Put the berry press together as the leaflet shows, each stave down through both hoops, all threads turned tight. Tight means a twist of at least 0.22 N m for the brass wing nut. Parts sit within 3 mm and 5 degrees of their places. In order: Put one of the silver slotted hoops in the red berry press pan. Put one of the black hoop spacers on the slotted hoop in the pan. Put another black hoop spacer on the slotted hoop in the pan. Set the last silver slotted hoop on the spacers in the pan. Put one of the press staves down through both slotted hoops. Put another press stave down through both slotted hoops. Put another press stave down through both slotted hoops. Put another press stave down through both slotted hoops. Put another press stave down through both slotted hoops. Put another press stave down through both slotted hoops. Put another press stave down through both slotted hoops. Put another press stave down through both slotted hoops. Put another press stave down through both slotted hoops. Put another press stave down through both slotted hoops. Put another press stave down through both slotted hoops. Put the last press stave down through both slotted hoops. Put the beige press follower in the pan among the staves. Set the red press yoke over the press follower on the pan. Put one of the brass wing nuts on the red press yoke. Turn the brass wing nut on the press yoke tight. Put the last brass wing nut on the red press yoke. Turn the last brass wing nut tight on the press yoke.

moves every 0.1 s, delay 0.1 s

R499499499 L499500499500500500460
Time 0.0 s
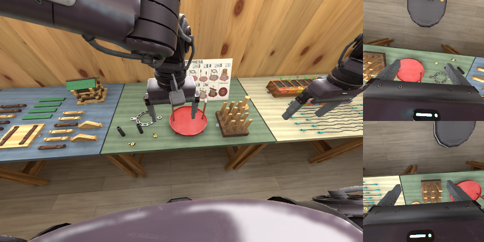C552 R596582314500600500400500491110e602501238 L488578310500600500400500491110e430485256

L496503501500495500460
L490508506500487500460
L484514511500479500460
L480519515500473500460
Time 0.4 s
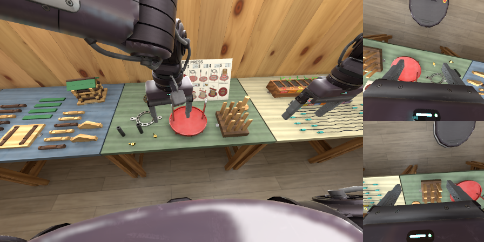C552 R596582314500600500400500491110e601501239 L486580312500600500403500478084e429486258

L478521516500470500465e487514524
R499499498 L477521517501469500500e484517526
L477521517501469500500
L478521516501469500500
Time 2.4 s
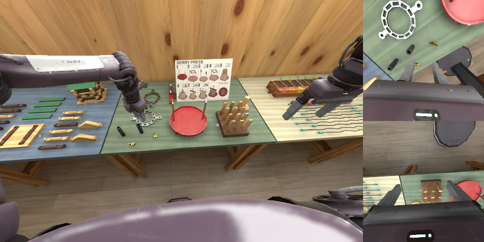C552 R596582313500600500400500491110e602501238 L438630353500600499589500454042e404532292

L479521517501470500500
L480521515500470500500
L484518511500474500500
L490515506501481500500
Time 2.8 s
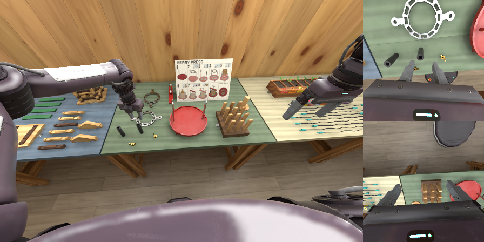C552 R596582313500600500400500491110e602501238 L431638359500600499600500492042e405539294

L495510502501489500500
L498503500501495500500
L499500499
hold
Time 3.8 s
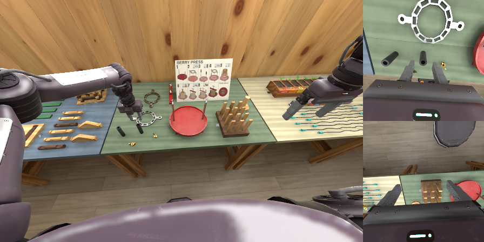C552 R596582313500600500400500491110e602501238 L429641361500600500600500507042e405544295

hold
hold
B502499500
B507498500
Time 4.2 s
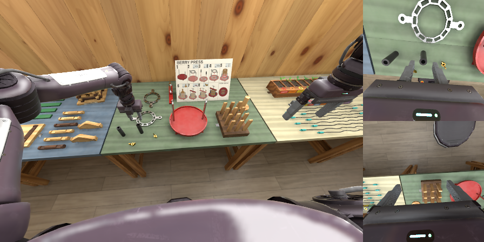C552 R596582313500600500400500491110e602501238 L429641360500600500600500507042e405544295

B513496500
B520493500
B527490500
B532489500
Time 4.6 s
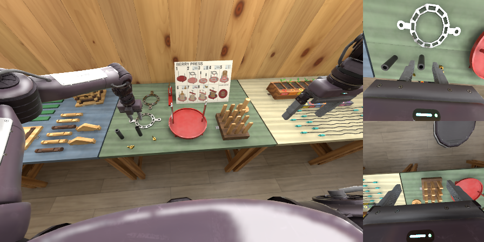C552 R596582314500600500400500491110e602501238 L429641361500600500600500507042e405544295

B537487500
B541486500
B544485500
B547484500
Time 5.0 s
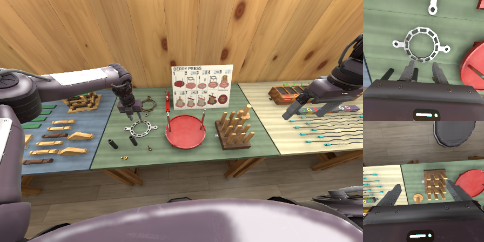C552 R596582314500600500400500491110e601501236 L429641361500600500600500507042e404544293

B549483500
B550483499
B549483499
B548483500
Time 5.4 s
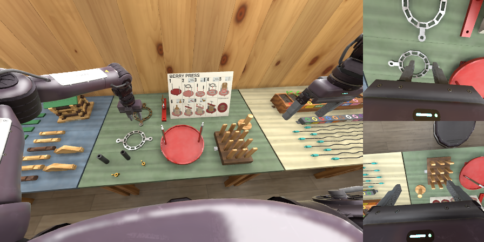C552 R596582313500600500400500491110e601501235 L429641360500600500600500507042e404544292

B546484500
L499499498500500500500 B543486500
L499499498 B539487500
B534488500
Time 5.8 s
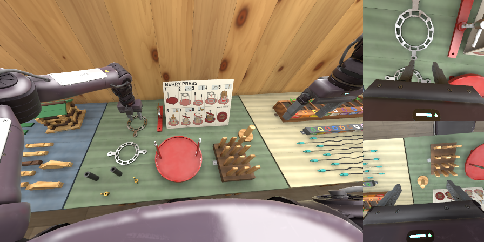C552 R596582313500600500400500491110e602501237 L429641360500600500600500507042e404543294

B530489500
B524492500
B518494500
B511496500
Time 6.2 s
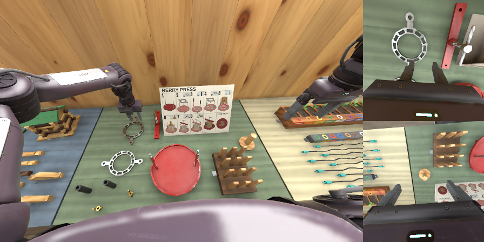C553 R596582313500600500400500491110e602501236 L429641360500600500600500507042e404543294

B505498500
hold
hold
hold
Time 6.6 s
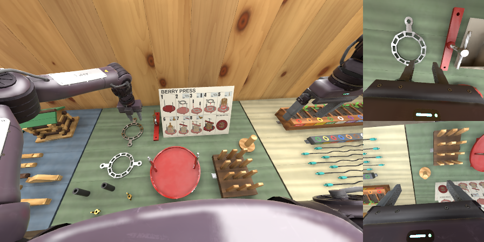C552 R596582313500600500400500491110e602501237 L429641360500600500600500507042e404543294

hold
hold
hold
hold
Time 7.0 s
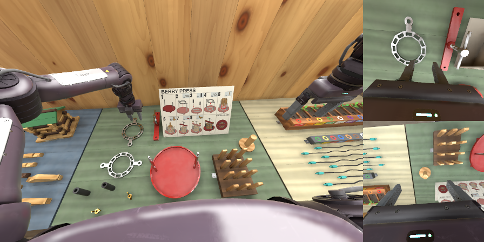C552 R596582313500600500400500491110e602501238 L429641360500600500600500507042e405544295

hold
L499513498
L499528499
L498540499
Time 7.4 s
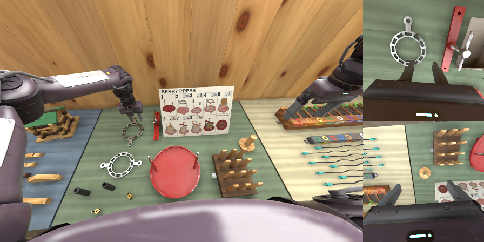C552 R596582313500600500400500491110e602501238 L429645360500600500600500507042e405545296

L498542500
L499536498
L499524498
L499512498
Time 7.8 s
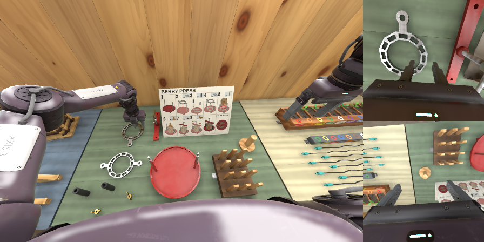C552 R596582313500600500400500491110e602501237 L429662360500600499600500507042e408555297

R499499498
hold
hold
L500507499
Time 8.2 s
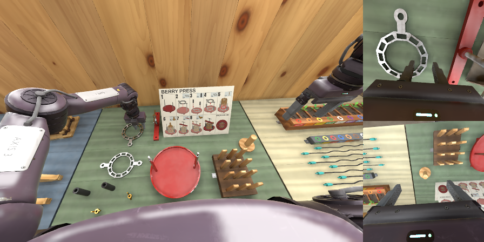C552 R596582313500600500400500491110e602501238 L429664360500600500600500507042e409557298

L500515499
L500518499
L499516499501500500460
L500509498501500500460
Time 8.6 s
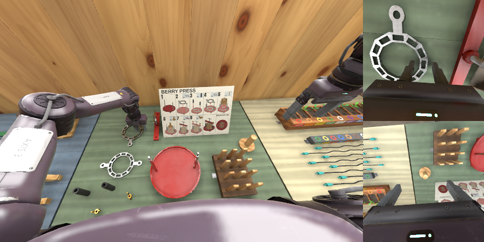C552 R596582313500600500400500491110e602501238 L429670361500600500600500507042e411561298

L499502498500500500460
L499499499500500499465
L499499498
hold
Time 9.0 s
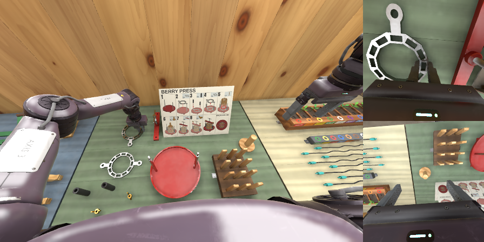C552 R596582313500600500400500491110e602501238 L429672361500600500600500507018e411563298

L499497499
L500488499
L500476498
L500463497500499501500
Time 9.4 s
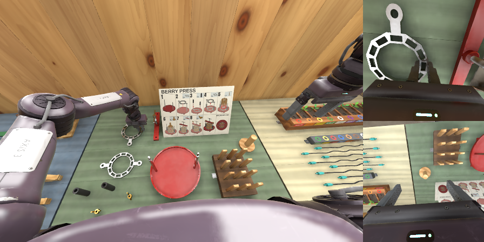C552 R596582313500600500400500491110e602501237 L429669360501600500600499507018e411561298

L502454496500497500500
L506450493500496500500
L508449491500494500500
L511449488500491500500
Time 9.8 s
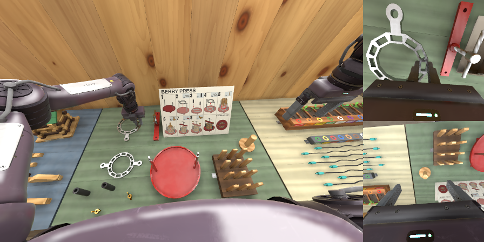C552 R596582313500600500400500491110e602501238 L431649359500600501599499512018e405550295

L515452485499489500500
L520455482499486500500e498476494
L523458478500483500500e502468493
L527463474500480500500e505470494
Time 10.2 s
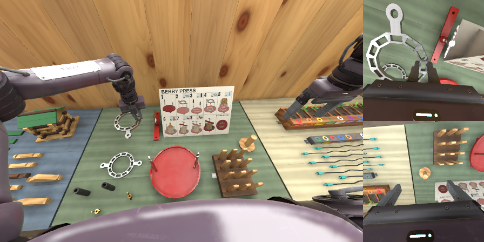C552 R596582313500600500400500491110e602501238 L439628352501600501595499530018e400539292

L530468471499478500500e507474495
L534474469499475500500e510476496
L536479467500474500500e511479497
L537483466500473500500e513482498
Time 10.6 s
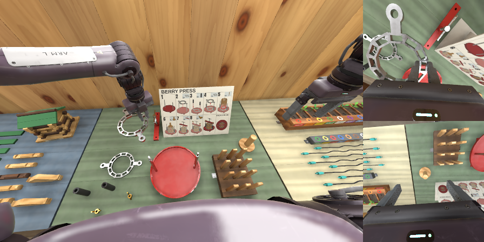C552 R596582313500600500400500491110e602501238 L453616340500600501579499562018e402527288

L537486466499472500500e515485500
L538489466499471500500e518486501
L538490466500471500500e518489503
L536492466500471500500e520489503
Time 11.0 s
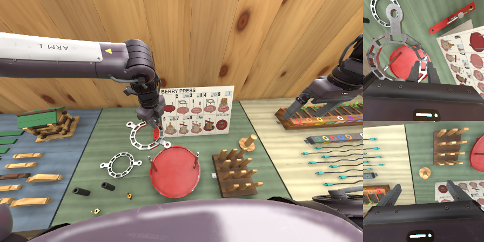C552 R596582313500600500400500491110e602501238 L469610325500600501546499589018e407519287

L533495468499471499500e520493504
L528501473499472499500e516501507
L522506479499475500500
L512512487500484500500
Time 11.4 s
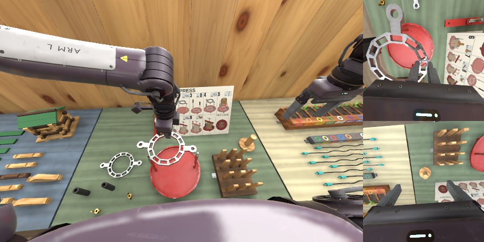C552 R596582314500600500400500491110e602501238 L483609313500600501505499600018e414516289

L504515495500492500500
L500510498
L499502499500499499500
hold
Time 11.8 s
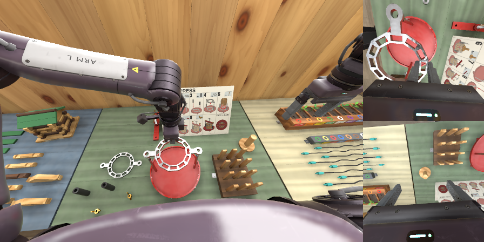C552 R596582314500600500400500491110e602501238 L485614311499600500494500600018e418520292

hold
L500505498499500500500
L500512498499499500500
L499514498
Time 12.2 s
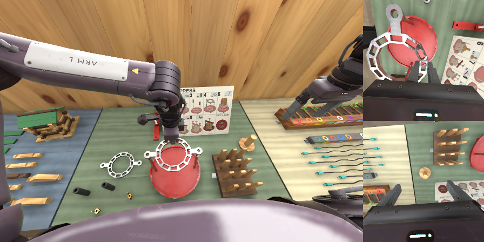C552 R596582314500600500400500491110e602501238 L485616311500600500493500600018e417521293

L498513498
L498513498
L499514498
L500514499
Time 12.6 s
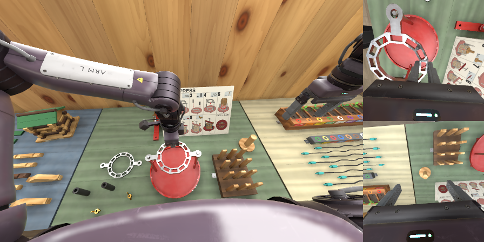C552 R596582314500600500400500491110e602501238 L485622310500600500492500600018e418524294

L499515499e505506504
L499520499
L499527499
L499535498
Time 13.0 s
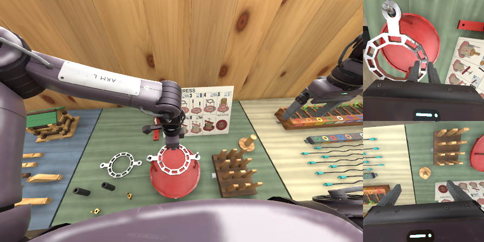C552 R596582314500600500400500491110e602501238 L485630311500600499493501600019e420528296

L498546498
L498549498
L497553498e513528509
L497554498
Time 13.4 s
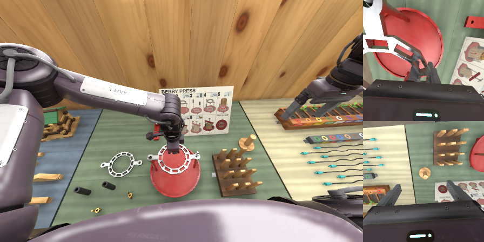C552 R596582314500600500400500491110e602501240 L486645312500600499493501600020e423538301

R499500500 L499499500500500500500
L499499500
hold
hold
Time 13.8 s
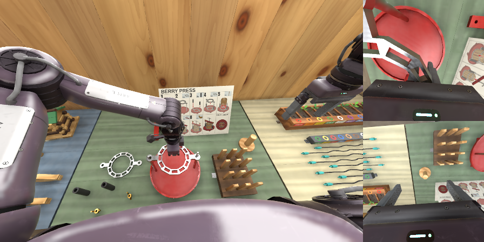C552 R596582314500600500400500491110e602501239 L486645311500600499493501600018e422537300

hold
L499500500500500500509
hold
hold
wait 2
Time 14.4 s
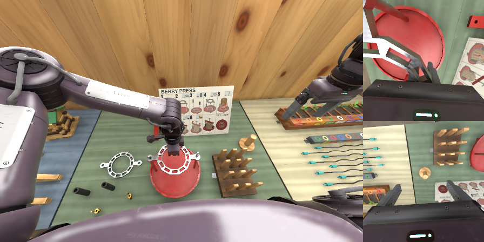C552 R596582314500600500400500491110e602501239 L486645311500600499493501600018e423537300

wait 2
L499499500
L499497500
R499499499 L499495500
L499494500
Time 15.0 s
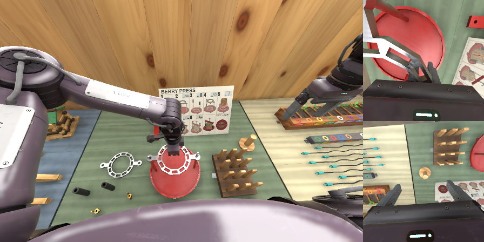C552 R596582314500600500400500491110e602501238 L486644311500600499494501600019e423537300

L499493500
L499493499500499499509
L499492500
L499492500
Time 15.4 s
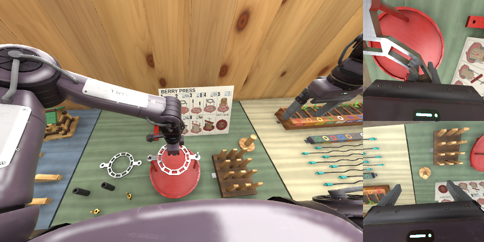C552 R596582313500600500400500491110e602501238 L486643310500600499493501600019e422536299

L499493500
L499494499499500500500
L499495499
hold
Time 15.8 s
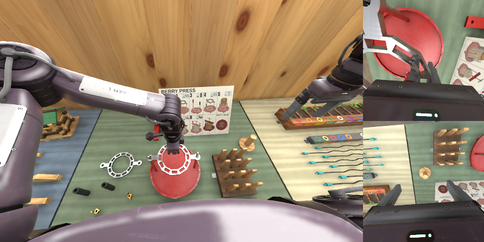C552 R596582314500600500400500491110e602501238 L486641311500600499494501600020e422535299

hold
hold
L498495499500500501500
L498492499500500502500
L498491499
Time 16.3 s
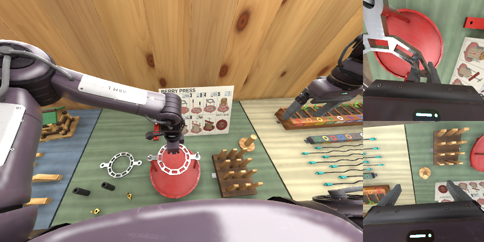C552 R596582314500600500400500491110e602501238 L485639311499600499494501600020e422534299

L498491499500500502500
L498491499
L499491499499499502500
L499491499499499502500
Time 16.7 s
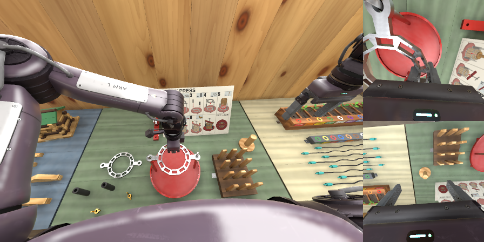C552 R596582314500600500400500491110e602501238 L485636311496600499494501600020e423532299

L499490500500500502500
L499490500500500502500
L499491500500500502500
L499491500500500502500
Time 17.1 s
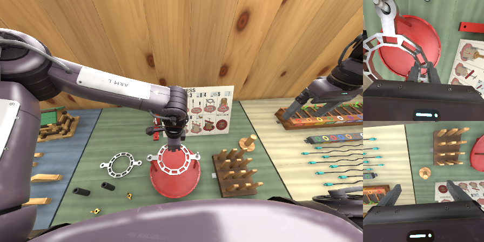C552 R596582314500600500400500491110e602501238 L485633311493600498494501600020e425530298

L499491500500500502500
L499492500e506493498
L499493499500499501500
L499493499500499502500
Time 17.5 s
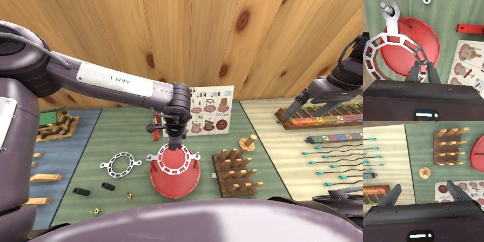C552 R596582314500600500400500491110e602501238 L485630311490599498493501600020e427527298

L499493499
L500493499500500501500
L500493499500500501500
L499495499
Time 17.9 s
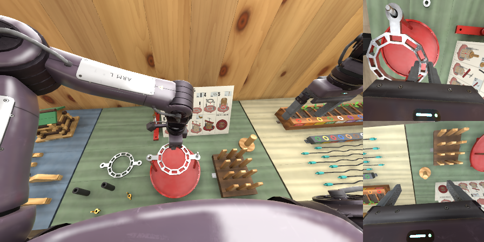C552 R596582314500600500400500491110e602501238 L485628311488599498494501600020e428526297

L499497499
hold
hold
L499499499500500500490
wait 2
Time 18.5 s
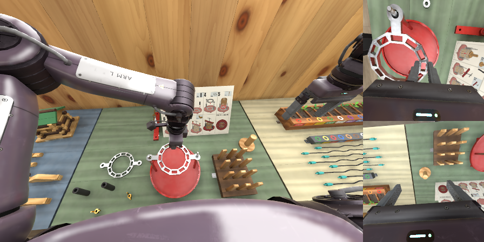C552 R596582314500600500400500491110e602501238 L485627311488599498494502600019e428526297

hold
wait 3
L499498499
L499497499500499499500
L499497499501499498500
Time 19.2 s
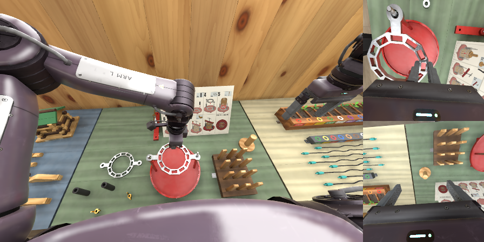C552 R596582314500600500400500491110e602501238 L485627311488599498494501600018e428526297

L499497499501499497500
L499496499500499497500
L499496499500499497500
L499497499500499497500
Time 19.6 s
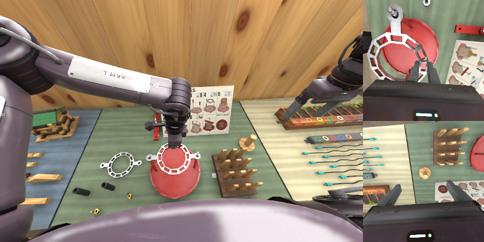C552 R596582314500600500400500491110e602501238 L485626311491600499493501600018e426526297

L499497499
L499497499500499498500
L499496499501499497500
L499496499501499497500
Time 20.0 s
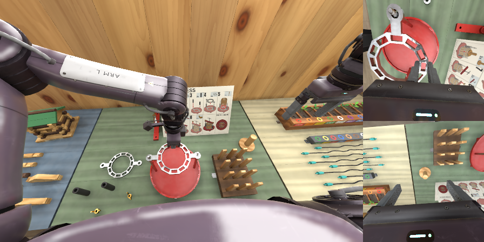C552 R596582314500600500400500491110e602501238 L485625311495600499493501600018e423525296

L499497499500500497500
L499497499500500497500
L499497499
L499497498500499499500
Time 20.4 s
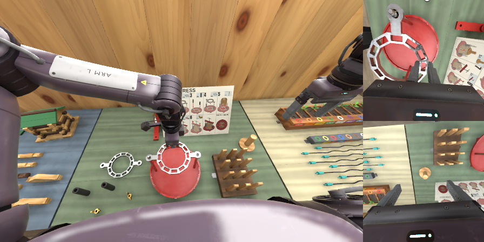C552 R596582314500600500400500491110e602501238 L485624311499600500493500600018e419526295

L499498498500499499500
hold
hold
hold
hold
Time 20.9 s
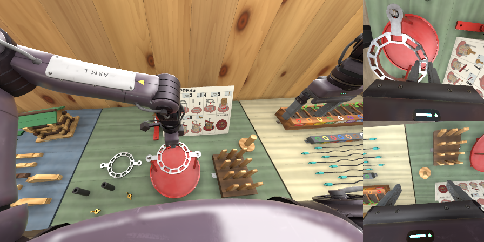C552 R596582314500600500400500491110e602501238 L485624311500600500492500600018e418526295

L499499498
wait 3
L499499498499500499500
hold
L499499498499501499500
hold
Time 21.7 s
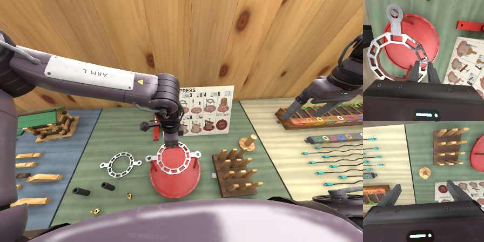C552 R596582314500600500400500491110e602501238 L485624310500600499492501600018e418526295

L499499499499500500500
L499500499
hold
L499502499
